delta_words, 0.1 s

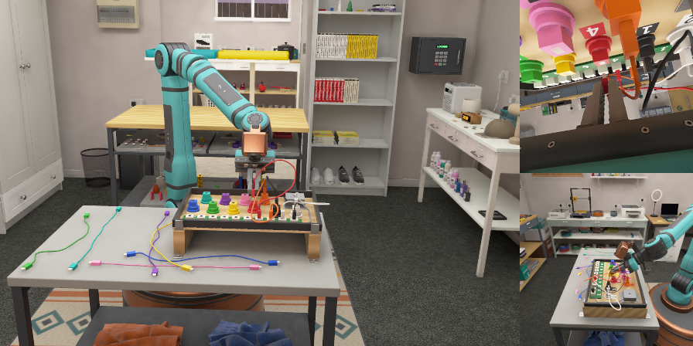R -9 431 1276, -3 56 -83, 100 0 -4, 8. Camera 568, 1 29 96, 100 -2 0

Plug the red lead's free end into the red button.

R right 0 close 8
